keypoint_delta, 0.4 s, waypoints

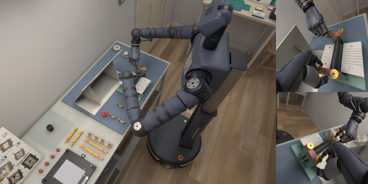R 25 1045 982, 0 100 0, -7 0 -100, 20, tips 15 24 124, 15 73 126, 6 43 74, -10 40 66, -22 39 60. L -38 1045 808, 0 100 0, 19 0 -98, 20, tips 15 -24 124, 14 -74 126, 7 -43 74, -10 -40 66, -21 -39 59. Base. Camera 1194, 3 82 57, 100 -4 0

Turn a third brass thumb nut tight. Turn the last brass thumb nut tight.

R525500482502500495502500505t500500500i500497499m500500500r500500500l500500500 L470500513499500502501500494t501499500i501506499m500500500r500500500l500500500 B500500499
